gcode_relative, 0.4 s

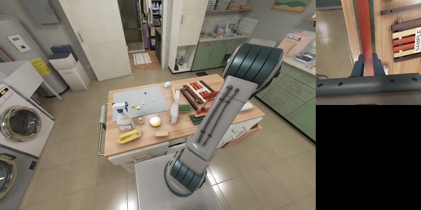R 399 -440 279, 4 -4 -100, 100 1 4, 19. Base. Head -14 48. Camera 0 130 725, 65 -16 -74, -24 -97 0

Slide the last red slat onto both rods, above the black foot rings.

G91 G1 X1.0 Y-1.3 Z-17.8 A1.2 B1.7 C0.0 S9.6
